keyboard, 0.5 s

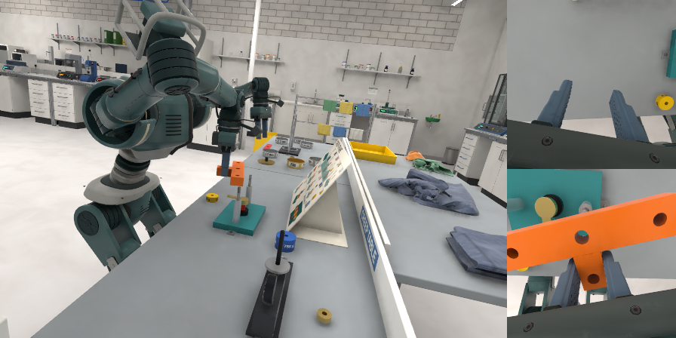R -56 263 853, 0 100 -1, 3 -1 -100, 28. L 60 214 1252, 15 99 -8, -47 0 -88, 48. Base. Camera 448, 3 28 96, 99 -11 0

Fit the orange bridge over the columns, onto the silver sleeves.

R> d24 f18 w67 e13 x11
